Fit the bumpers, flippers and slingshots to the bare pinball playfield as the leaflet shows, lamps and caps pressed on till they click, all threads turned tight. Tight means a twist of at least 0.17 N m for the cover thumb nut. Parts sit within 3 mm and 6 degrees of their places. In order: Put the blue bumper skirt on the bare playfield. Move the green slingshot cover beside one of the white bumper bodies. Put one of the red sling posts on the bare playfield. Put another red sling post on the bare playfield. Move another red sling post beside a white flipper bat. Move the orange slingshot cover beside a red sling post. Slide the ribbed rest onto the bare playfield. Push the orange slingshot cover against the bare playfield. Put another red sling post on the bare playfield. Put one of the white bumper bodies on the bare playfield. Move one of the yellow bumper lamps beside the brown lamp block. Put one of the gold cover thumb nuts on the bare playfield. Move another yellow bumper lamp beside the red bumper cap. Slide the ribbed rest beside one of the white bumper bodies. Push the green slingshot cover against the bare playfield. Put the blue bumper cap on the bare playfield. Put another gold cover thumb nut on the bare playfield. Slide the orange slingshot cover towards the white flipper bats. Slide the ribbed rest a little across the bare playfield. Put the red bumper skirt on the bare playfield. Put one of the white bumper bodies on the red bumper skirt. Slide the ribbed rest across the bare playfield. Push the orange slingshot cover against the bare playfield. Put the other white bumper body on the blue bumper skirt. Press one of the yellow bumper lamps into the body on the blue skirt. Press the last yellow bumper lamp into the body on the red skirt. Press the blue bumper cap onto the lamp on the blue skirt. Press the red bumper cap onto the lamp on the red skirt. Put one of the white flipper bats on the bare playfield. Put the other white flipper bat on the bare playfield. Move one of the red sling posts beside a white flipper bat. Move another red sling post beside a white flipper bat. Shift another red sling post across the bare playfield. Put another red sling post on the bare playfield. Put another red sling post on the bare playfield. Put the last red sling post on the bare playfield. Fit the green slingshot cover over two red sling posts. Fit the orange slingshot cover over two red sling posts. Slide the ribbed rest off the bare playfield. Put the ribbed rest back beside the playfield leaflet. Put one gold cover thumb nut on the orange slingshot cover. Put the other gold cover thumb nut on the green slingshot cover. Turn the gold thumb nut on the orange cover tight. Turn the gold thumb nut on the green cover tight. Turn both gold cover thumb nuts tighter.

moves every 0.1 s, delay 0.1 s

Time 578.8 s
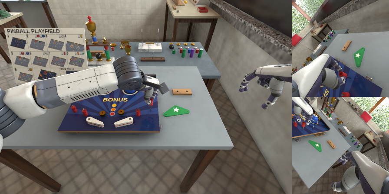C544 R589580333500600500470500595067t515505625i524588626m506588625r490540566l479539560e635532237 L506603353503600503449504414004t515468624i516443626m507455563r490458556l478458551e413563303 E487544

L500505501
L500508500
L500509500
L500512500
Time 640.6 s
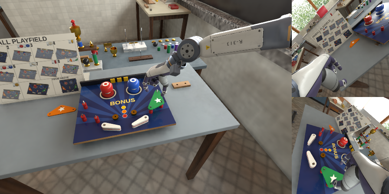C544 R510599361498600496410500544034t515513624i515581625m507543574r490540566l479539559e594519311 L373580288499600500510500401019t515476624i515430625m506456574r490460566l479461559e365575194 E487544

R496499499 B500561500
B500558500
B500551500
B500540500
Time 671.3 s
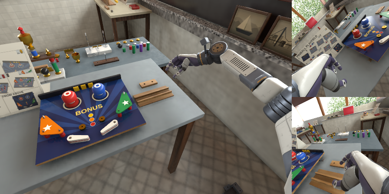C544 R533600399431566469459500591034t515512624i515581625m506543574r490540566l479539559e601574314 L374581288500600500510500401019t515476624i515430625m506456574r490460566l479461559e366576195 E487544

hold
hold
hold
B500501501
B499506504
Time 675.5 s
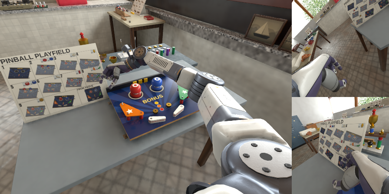C540 R452600395452566441422500563034t515512624i515581625m506543574r490540566l479539559e552575350 L361582224500600500554500416019t515476624i515430625m506456574r490460566l479461559e396577137 E460540

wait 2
Ri500501500m500500501
Rt500496500i501505501m499500507
Rt500488501i503513501m499506526
Rt500481500i505520500m499531545
Rt500480498i506517498m502555541
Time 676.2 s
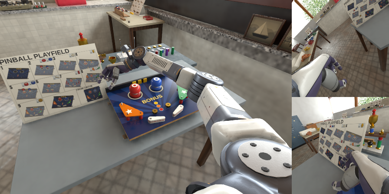C540 R452600395452566441422500563057t515500625i521599626m505547601r490540566l479539559e552575350 L361582224500600500554500416019t515476624i515430625m506456574r490460566l479461559e396577137 E460540

Ri503506499m502557525
Ri502503499m500535505
Rm500514500
hold
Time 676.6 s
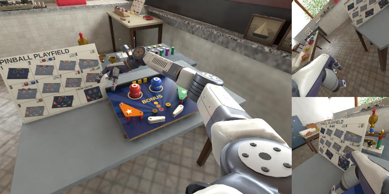C540 R452600395452566441422500563096t515488623i524605624m507605626r490540566l479539559e552575350 L361582224500600500554500416019t515476624i515430625m506456574r490460566l479461559e396577137 E460540

hold
R508500502501501499500t500504501i500497501m500498500
R518499505502502497500t500517502i500488501m500489500
R535499509504503495500t500516501i500488501
R547498511506504493500t500512500i500490499m500489499
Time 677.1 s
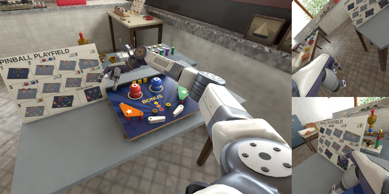C540 R457600396453568443423501564084t515498625i523596626m507599626r490540566l479539559e557574350 L361582224500600500554500416019t515476624i515430625m506456574r490460566l479461559e396577137 E460540

R556498514507505492500t500508499i500491499m500489499
R557497514507505492500t500505500i500496500m500490500
R558498514507505491500i500495500m500495500e537484490
R558499514507505491500t500504500i500498500m499500500
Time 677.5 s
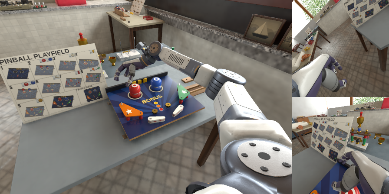C540 R478600401457577453428502569062t515509624i523587625m507586625r490540566l479539559e572569346 L361582224500600500554500416019t515476624i515430625m506456574r490460566l479461559e396577137 E460540

R558498515507505491500t500508500i500496500m500499500r500500499l500500499
R558498514507505491500t500502500i500499500m500498500r500500501l501500500
R558498515507505491500t500497500m500498500
R558499514507505491500r500500501l500500501
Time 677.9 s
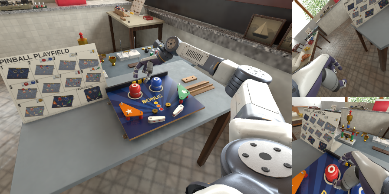C540 R504599408465587465434504575056t515512624i523584625m506584625r490540566l479539559e584564340 L361582224500600500554500416019t515476624i515430625m506456574r490460566l479461559e396577137 E460540

R558499514507505491500
R558499514507505491500
R557498514507505491500
R558499515507505491500
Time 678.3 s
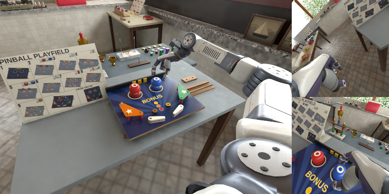C540 R528599413474593476440504580059t515510624i523584625m506584625r490540566l478539560e593560334 L361582224500600500554500416019t515476624i515430625m506456574r490460566l479461559e396577138 E460540

R557499514507505491500
R557499515507505491500
R557498514508505491500
R558499515508506491500
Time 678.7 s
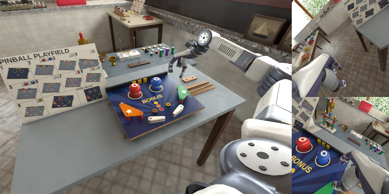C540 R548599419483597485446504584059t515510624i523584625m506584625r490540566l478539560e599557329 L361582224500600500554500416019t515476624i515430625m506456574r490460566l479461559e396577137 E460540

R557500514508506491500
R555502514507506491500
R550510512507505491500
R543520511506504492500
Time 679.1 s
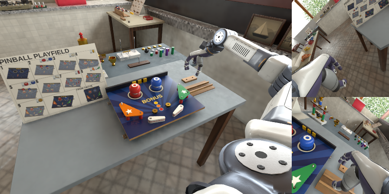C540 R570599424494600496453501588059t515510624i523584625m506584625r490540566l478539560e603555326 L361582224500600500554500416019t515476624i515430625m506456574r490460566l479461559e396577138 E460540

R530536507
R518545505
R507543502
R502530501
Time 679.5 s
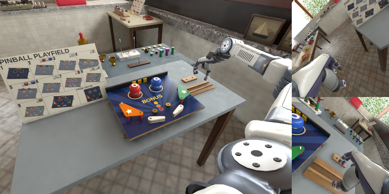C540 R582613427500600500455500589059t515509624i523584625m506584625r490540566l478539560e602556326 L361582224500600500554500416019t515476624i515430625m506456574r490460566l479461559e396577138 E460540

R500515500
hold
hold
hold
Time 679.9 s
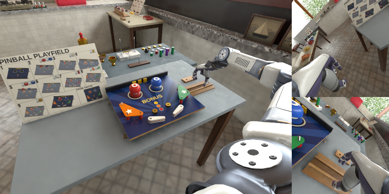C540 R582619427500600500455500589059t515509624i523584625m506584625r490540566l478539560e602557326 L361582224500600500554500416019t515476624i515430625m506456574r490460566l479461559e396577138 E460540

R500507500
R501513500501500500500
R501519500
R501519500
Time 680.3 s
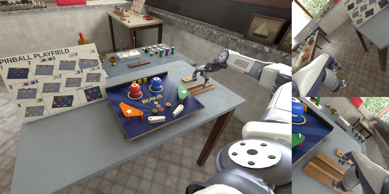C540 R582624427500600501455499589059t515509624i523584625m506584625r490540566l478539560e602558327 L361582224500600500554500416019t515476624i515430625m506456574r490460566l479461559e396577138 E460540

R500518500
R500515500
R500509500
hold
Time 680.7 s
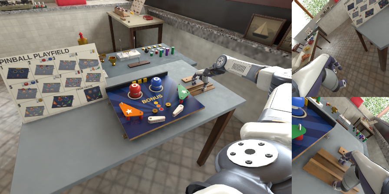C540 R582628427500600501455499589060t515509624i523584625m506584625r490540566l478539560e601559328 L361582224500600500554500416019t515476624i515430625m506456574r490460566l479461559e396577138 E460540

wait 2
Rt500505500i500495500m500495500
hold
Ri500495500m500495500
Rt500505500i500495500m500495500
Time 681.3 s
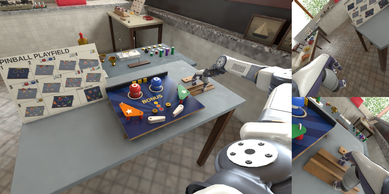C540 R582628427500600500455500589053t515511624i523580625m506579625r490540566l478539560e601559328 L361582224500600500554500416019t515476624i515430625m506456574r490460566l479461559e396577138 E460540

Rt500505500i500495500m500495500
Rt500501500i500495500m500495500
Ri500495500m500495500
Ri500495500m500495500
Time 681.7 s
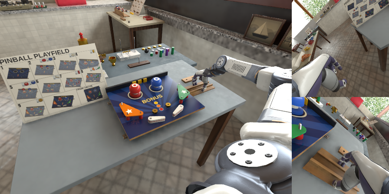C540 R582628427500600501455499589048t515512624i523575625m506574625r490540566l478539560e601559328 L361582224500600500554500416019t515476624i515430625m506456574r490460566l479461559e396577138 E460540

Ri500495500m500495500
Ri500495500m500501500
Rt500501500i500495500m500501500
Rt500506500i500498499m500498499
Rt501514499i500494498m500493498r500500498l501501498
Rt501521497i499491497m500490497r500500497
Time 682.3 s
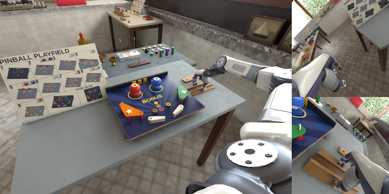C540 R582628427500600501455499589044t515512624i524571625m506571625r490540566l478539560e601559328 L361582224500600500554500416019t515476624i515430625m506456574r490460566l479461559e396577138 E460540

Rt501521497i499490498m500490497r500500497l501500497
Rt501518497i499489498m500489497r500500497l500500497
R500502500i499488498r500500497
Rm499489497r500500497l500500498
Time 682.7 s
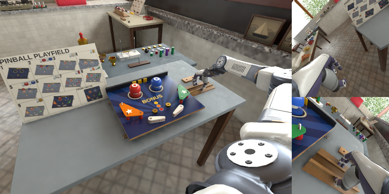C540 R582628427500600501455499589035t515519624i524569625m507569625r490540562l479540556e601559328 L361582224500600500554500416019t515476624i515430625m506456574r490460566l479461559e396577138 E460540

Rr500500497l501501498
hold
Ri499490497r500501497l500501498
hold
hold
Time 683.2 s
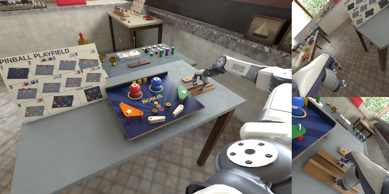C540 R582628427500600501455499589034t515518624i524568625m506568625r490541558l479541553e601559328 L361582224500600500554500416019t515476624i515430625m506456574r490460566l479461559e396577138 E460540

R500501499r499501498l500501498
R500498499
R500494500
R501489500r500502499
R500483500
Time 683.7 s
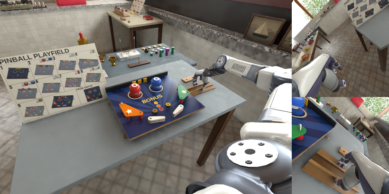C540 R582627427500600500455500589035t515518624i524568625m506568625r490541556l478542551e601559327 L361582224500600500554500416019t515476624i515430625m506456574r490460566l479461559e396577137 E460540

R500477500
R499464500
R499452500
R494445497
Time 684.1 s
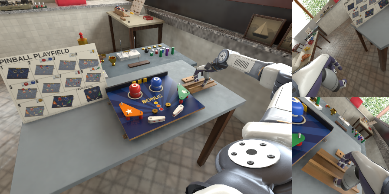C540 R582617427500600501455499589034t515518624i524568625m506568625r490543556l478542551e603556325 L361582224500600500554500416019t515476624i515430625m506456574r490460566l479461559e396577137 E460540

R486446494
R471455488
R459467484
R450482480499499500500
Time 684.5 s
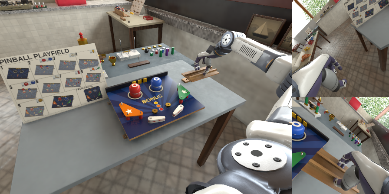C540 R572596423500600501455499589034t515518624i524568625m506568625r490543556l478542551e605553323 L361582224500600500554500416019t515476624i515430625m506456574r490460566l479461559e396577137 E460540

R446492479
R444498478
R444500478
R444501478
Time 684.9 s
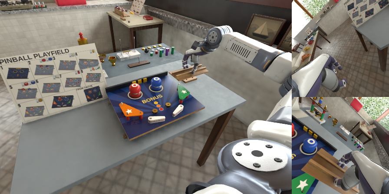C540 R551594415500600500455500589034t515518624i524568625m506568625r490543556l478542551e605553323 L361582224500600500554500416019t515476624i515430625m506456574r490460566l479461559e396577137 E460540

R444500478500499500500
R444500478
R445500478e485507515 Le500499500
R445500478e481506518
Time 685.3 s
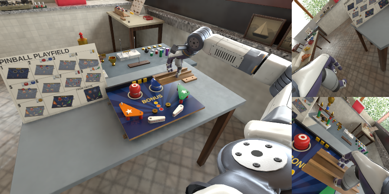C540 R532594408500600500454500589034t515518624i524568625m506568625r490543556l478542551e600557329 L361582224500600500554500416019t515476624i515430625m506456574r490460566l479461559e396577137 E460540

R444499478
R444501477
R445500478500499500500
R444500478
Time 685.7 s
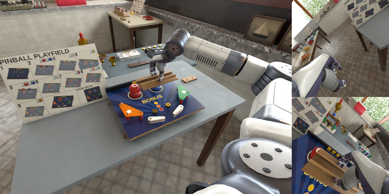C540 R510594399500600500454500589034t515518624i524568625m506568625r490543556l478542551e590560337 L361582224500600500554500416019t515476624i515430625m506456574r490460566l479461559e396577137 E460540

R444500478
R444500478
R444499478e457508520
R444500478e456506518
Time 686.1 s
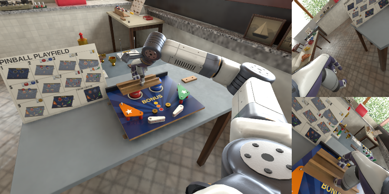C540 R485594390500600500453500588034t515518624i524568625m506568625r490543556l478542551e575565345 L361582224500600500554500416019t515476624i515430625m506456574r490460566l479461559e396577137 E460540

R444500478500499500500e453505516
R445500478e451506513
R444500477e448504511
R444500477e447503508
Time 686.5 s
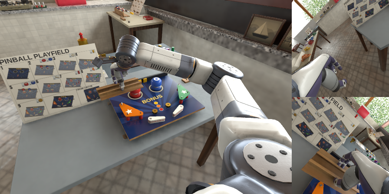C540 R466595383500600500453500588034t515518624i524568625m506568625r490543556l478542551e556567351 L361582224500600500554500416019t515476624i515430625m506456574r490460566l479461559e396577137 E460540

R444500477e446501505
R445499478
R445499478
R444500478500499500500
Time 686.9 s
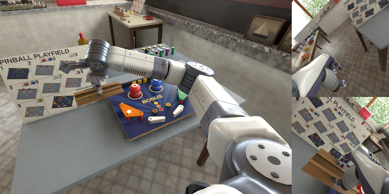C540 R441595373500600500453500588034t515518624i524568625m506568625r490543556l478542551e534567352 L361582224500600500554500416019t515476624i515430625m506456574r490460566l479461559e396577137 E460540

R444500478
R445501478e446496488
R446504478e448495485
R447511479t502519496i498491498e451498482
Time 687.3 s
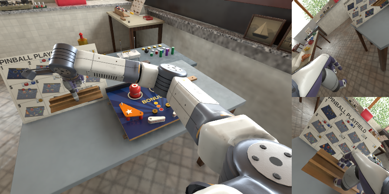C540 R419595365501600500452500588034t515518624i524568625m506568625r490543556l478542551e513566348 L361582224500600500554500416019t515476624i515430625m506456574r490460566l479461559e396577137 E460540

R452522480
R462536484
R473548489
R485554495
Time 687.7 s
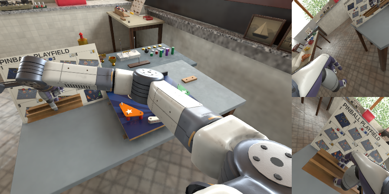C540 R405605359501600500452500588034t516518624i523568625m506567625r490543556l478542551e498570341 L361582224500600500554500416019t515476624i515430625m506456574r490460566l479461559e396577138 E460540

R494554498
R499543500e503518496
R500530500
R500518500
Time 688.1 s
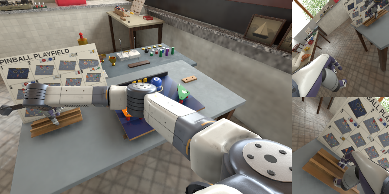C540 R401624358500600500452500588034t516518624i523568625m506567625r490543556l478542551e497578338 L361582224500600500554500416019t515476624i515430625m506456574r490460566l479461559e396577137 E460540

R501512499
R501508500t500519496m500491497
R501506500
R500504500
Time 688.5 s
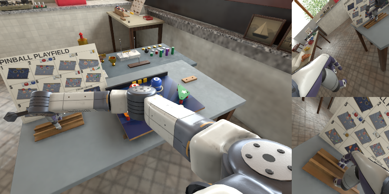C540 R402629359500600500452500588034t515518624i523568625m506568625r490543556l478542551e498580338 L361582224500600500554500416019t515476624i515430625m506456574r490460566l479461559e396577137 E460540

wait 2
R500503500t500514498i500493499m500493498
Rt500505499i500498499m500498499
Rt500499500i500501500m500501500
Rt500497500i500503500m500503500
Rt500495500i500505500m500505500
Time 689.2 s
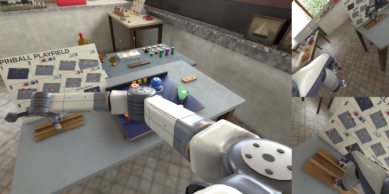C540 R401629359500600500452500588039t515516624i523570625m506570625r490543556l478542551e497580338 L361582224500600500554500416019t515476624i515430625m506456574r490460566l479461559e396577138 E460540

Rt500489500i500516500m500515500r500498504l500498504
Rt500488500i500518500m500513500r500499503l500499503
Rt500489500i500516499r500498506l501498506
Ri500510499m500502500
